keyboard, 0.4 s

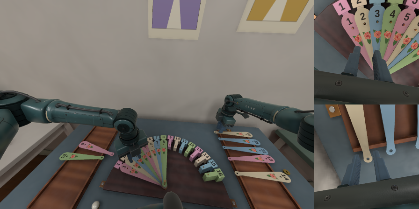R 386 487 451, 0 100 0, -10 0 -100, 25. L -93 429 241, 1 100 0, 86 -1 51, 25. Base. Camera 537, 0 56 83, 100 0 0

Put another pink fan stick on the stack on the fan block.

L> a90 f1 w40 q24
